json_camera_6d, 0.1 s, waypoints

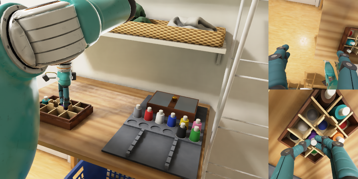R -296 54 939, -10 90 41, -41 -42 81, 9, tips 0 -15 146, 12 11 147, -12 11 147. L -602 -141 976, -8 92 38, 96 18 -22, 126, tips 0 75 145, 12 -74 147, -12 -74 147. Base. Camera 498, 8 -92 -38
{"right": {"position": [-0.296, 0.054, 0.939], "rotation": [-0.907, 0.087, -0.413, -0.409, -0.417, 0.812], "gripper": 0.009, "thumb": [0.000, -0.015, 0.146], "index": [0.012, 0.011, 0.147], "middle": [-0.012, 0.011, 0.147]}, "left": {"position": [-0.602, -0.141, 0.976], "rotation": [0.273, -0.347, 0.897, 0.958, 0.181, -0.222], "gripper": 0.126, "thumb": [0.000, 0.075, 0.145], "index": [0.012, -0.074, 0.147], "middle": [-0.012, -0.074, 0.147]}, "base": [0.000, 0.000, 0.000]}

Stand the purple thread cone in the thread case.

{"right": {"position": [-0.296, 0.054, 0.939], "rotation": [-0.911, 0.086, -0.405, -0.403, -0.407, 0.820], "gripper": 0.017, "thumb": [0.000, -0.018, 0.146], "index": [0.012, 0.016, 0.146], "middle": [-0.012, 0.016, 0.147]}, "left": {"position": [-0.602, -0.141, 0.975], "rotation": [0.272, -0.345, 0.898, 0.959, 0.176, -0.223], "gripper": 0.126, "thumb": [0.000, 0.075, 0.145], "index": [0.012, -0.074, 0.147], "middle": [-0.012, -0.074, 0.147]}, "base": [0.000, 0.000, 0.000]}
